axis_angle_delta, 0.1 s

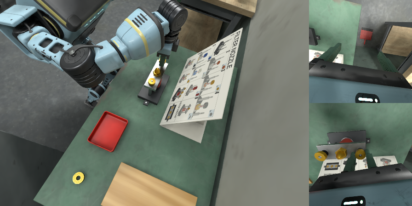R 560 -67 139, 0 0 -100, -21 98 0, 29. L 487 221 196, 0 0 -100, 0 100 0, 110. Base. Camera 674 -513 650, -10 43 -90, 90 43 10

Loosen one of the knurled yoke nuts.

right position: 0.0 -0.1 0.0; rotation: 0.00 0.00 1.00 21.6; gripper: 2.1
left position: 0.0 0.0 0.1
base: 0.0 0.0 0.0
